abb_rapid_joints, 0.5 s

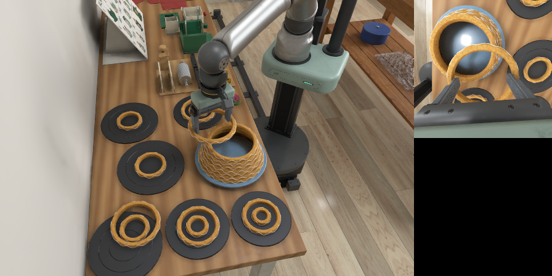R joints -14 44 -32 71 23 71 104, 663 -48 960, 0 0 -100, 84 -54 1, 95. Torso joints 460. Camera 1236 255 1621, -58 -33 -75, -49 87 0
MoveAbsJ [-13.7,43.7,-32.1,70.6,22.7,71.5,104.2], vmax, fine, tool0;
g_MoveTo 95.4;
Set_torso [460.1];

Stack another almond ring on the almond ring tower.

MoveAbsJ [-21.2,44.3,-33.9,73.8,24.5,68.9,120.6], vmax, fine, tool0;
g_MoveTo 98.8;
